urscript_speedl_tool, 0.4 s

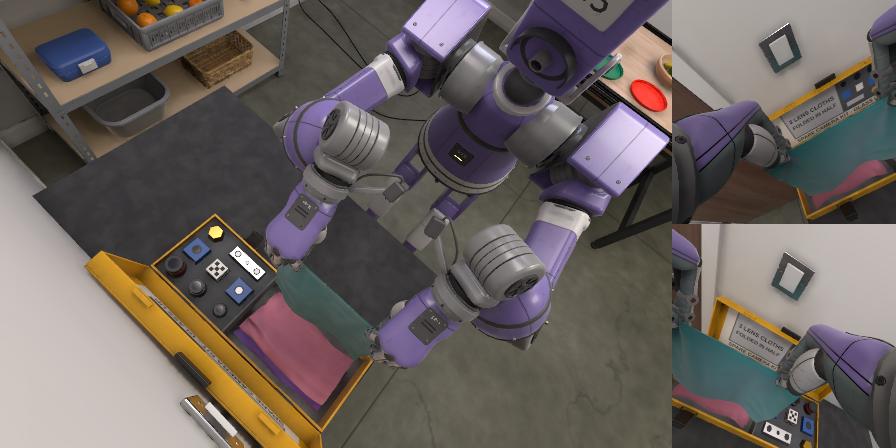R 52 533 176, 5 99 -10, -65 -4 -76, 0, tips 15 44 123, 22 51 126, 2 46 125, -13 47 122. L 177 533 68, -10 99 4, 65 3 76, 0, tips 13 -45 124, 22 -50 126, 3 -51 127, -13 -47 122. Base. Camera 1663, 19 89 41, 98 -21 0

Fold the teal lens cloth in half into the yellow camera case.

speedl(in_tool([0.000, 0.000, 0.000, 0.00, 0.00, 0.00]), a=5) # right
rq_move(255) # right
set_thumb([0.000, 0.000, 0.000]) # right
set_index([0.000, 0.000, 0.000]) # right
set_middle([0.000, 0.000, 0.000]) # right
set_ring([0.000, 0.000, 0.000]) # right
speedl(in_tool([0.000, 0.000, 0.000, 0.00, 0.00, 0.00]), a=5) # left
rq_move(255) # left
set_thumb([0.000, 0.000, 0.000]) # left
set_index([0.000, 0.000, 0.000]) # left
set_middle([0.000, 0.000, 0.000]) # left
set_ring([0.000, 0.000, 0.000]) # left
set_base([0.007, 0.018, 0.000])
